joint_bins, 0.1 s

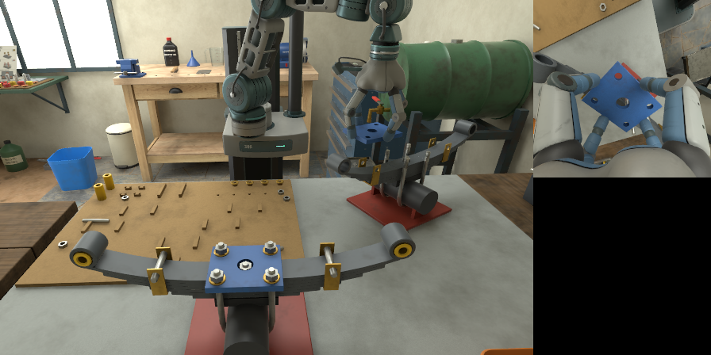R joints 3 -54 16 86 -3 79 -60, 468 301 221, -1 0 -100, -40 92 0, 101, tips 0 -60 157, 52 0 157, 0 60 158, -49 0 157. Torso joints 592. Base. Camera 1216 36 487, -89 1 -46, 2 100 -2

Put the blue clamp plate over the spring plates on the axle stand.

117 138 139 111 124 134 129 137 128 128 128 128 128 128 128 128 128 128 128 128 128 128 128 128
